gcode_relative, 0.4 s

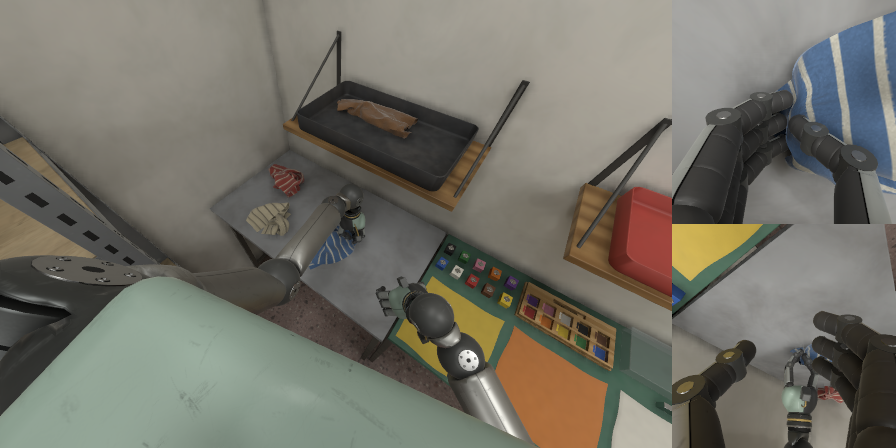R 406 -38 150, 45 20 -87, -67 72 -18, 49, tips 0 -35 145, 23 34 147, 0 33 146, -23 33 146. L 613 165 19, 4 -7 -100, -51 86 -8, 0, tips 0 13 145, 23 -2 147, 0 -5 148, -23 0 146. Base. Head 23 54. Camera 120 28 814, 54 23 -81, 39 -92 0

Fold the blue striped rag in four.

T1 G91 G1 X0.0 Y0.0 Z0.0 A0.0 B0.0 C0.0 S49.6
T2 G91 G1 X0.0 Y0.0 Z0.0 A0.0 B0.0 C0.0 S0.0
T2 M100 (thumb) 0.0 -15.3 -8.7
T2 M100 (index) 0.0 8.0 -3.9
T2 M100 (middle) 0.0 8.6 -3.4
T2 M100 (ring) 0.0 8.4 -3.5
